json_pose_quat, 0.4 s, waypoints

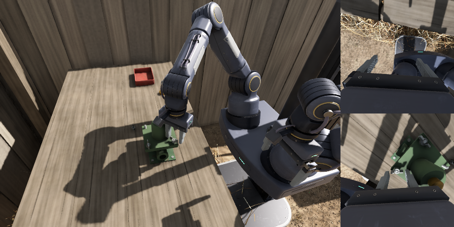R 447 -23 91, 0 0 -100, 65 -76 0, 44. L 220 220 173, 0 0 -100, 0 -100 0, 110. Base. Camera 607 440 641, -22 -72 -66, -96 29 0
{"right": {"position": [0.447, -0.023, 0.091], "rotation": [0.000, -0.938, -0.346, 0.000], "gripper": 0.044}, "left": {"position": [0.220, 0.220, 0.173], "rotation": [0.000, -1.000, 0.000, 0.001], "gripper": 0.110}, "base": [0.000, 0.000, 0.000]}

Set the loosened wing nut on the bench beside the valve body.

{"right": {"position": [0.454, -0.018, 0.091], "rotation": [-0.001, -0.939, -0.344, 0.000], "gripper": 0.018}, "left": {"position": [0.220, 0.220, 0.172]}}
